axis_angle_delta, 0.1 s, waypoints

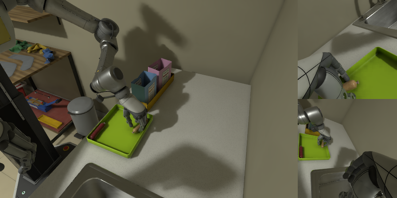R 579 -240 271, 0 0 -100, 70 71 0, 31, tips 15 27 134, 25 74 136, 6 74 135, -11 75 132. L 656 134 28, 0 -2 -100, -100 8 0, 17, tips 15 -27 134, 17 -74 136, 6 -47 80, -11 -44 71. Base. Camera 929 -298 607, -33 69 -64, 91 42 -1

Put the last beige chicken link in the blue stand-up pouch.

right position: 0.0 0.0 0.0; thumb: 0.0 0.0 0.0; index: 0.0 0.0 0.0; middle: 0.0 0.0 0.0; ring: 0.0 0.0 0.0
left position: -0.1 0.0 -0.8; rotation: 0.84 -0.15 -0.52 0.5; gripper: 1.7; thumb: 0.0 0.0 0.0; index: 0.0 0.0 0.0; middle: 0.0 0.0 -0.1; ring: 0.0 0.0 0.0
base: 0.0 0.0 0.0
